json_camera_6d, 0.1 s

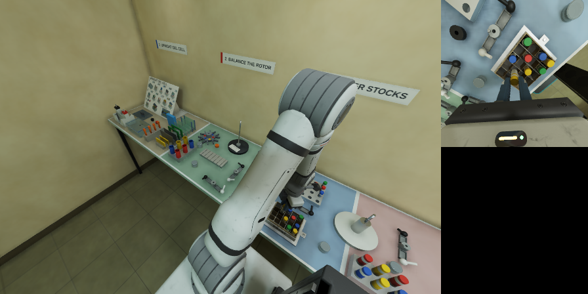R 290 264 740, 0 74 67, 11 67 -74, 17. Base. Camera 1581, 0 -74 -67
{"arm": {"position": [0.290, 0.264, 0.740], "rotation": [0.994, -0.070, 0.081, 0.107, 0.668, -0.737], "gripper": 0.017}, "base": [0.000, 0.000, 0.000]}

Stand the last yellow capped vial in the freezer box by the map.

{"arm": {"position": [0.290, 0.279, 0.753], "rotation": [0.994, -0.069, 0.081, 0.106, 0.667, -0.738], "gripper": 0.011}, "base": [0.000, 0.000, 0.000]}
